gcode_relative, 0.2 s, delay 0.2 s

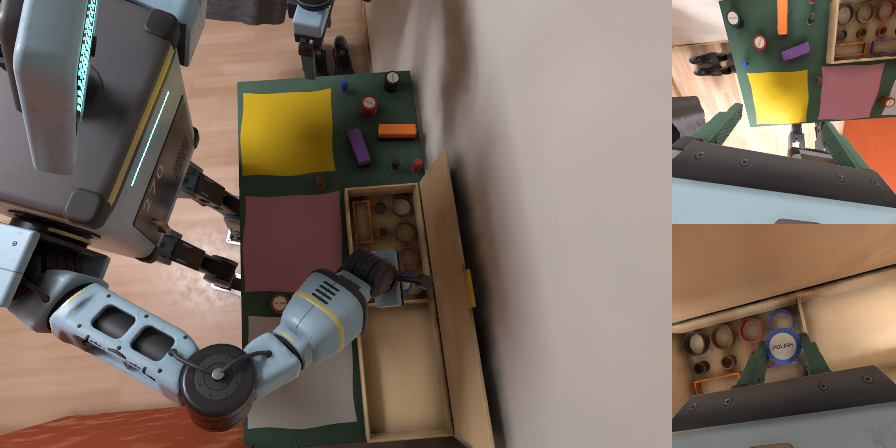R 604 -86 113, 40 12 -91, 29 -96 0, 43. L 334 275 370, 0 0 -100, 0 -100 0, 110. Base. Camera 491 -236 1039, -6 26 -96, 97 23 0

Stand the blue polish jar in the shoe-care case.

T1 G91 G1 X9.3 Y3.2 Z-4.9 A0.0 B0.0 C0.0 S30.5
